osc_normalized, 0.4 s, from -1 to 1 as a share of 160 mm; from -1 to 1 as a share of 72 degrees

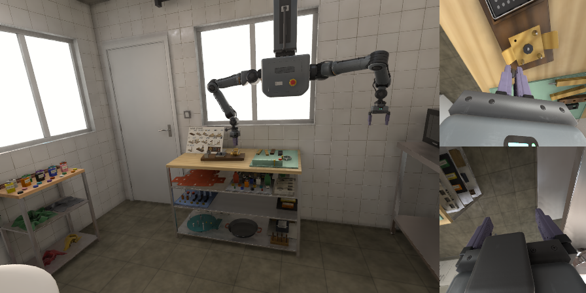R 100 -639 338, 0 0 -100, 0 -100 0, 94. L 131 441 155, -1 -1 -100, 92 -38 -1, 11. Base. Camera -1780 -101 655, 91 33 -25, 33 -94 -7

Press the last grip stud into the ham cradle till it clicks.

[0.000, 0.000, 0.000, 0.000, 0.000, 0.000, -1.00, 0.088, 0.244, -0.276, -0.001, -0.002, -0.154, 1.00, 0.000, 0.000, 0.000]
